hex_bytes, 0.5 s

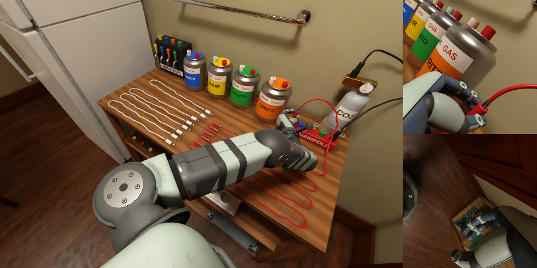R 309 329 -380, -81 53 24, 26 70 -66, 26, tips 13 20 104, 20 58 105, 5 59 105, -8 34 56. L 393 485 521, 78 4 62, 62 -4 -78, 10, tips 10 -23 105, 19 -45 104, 7 -46 105, -8 -36 47. Base. Head 52 50. Camera 582, 0 77 64, 100 0 0

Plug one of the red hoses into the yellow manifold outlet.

800800800800800800AD98008008008008008008008008008008008007A27F67FA8097E67E4FFF80C7F87FE8017E9807800800800800800800800800800800800
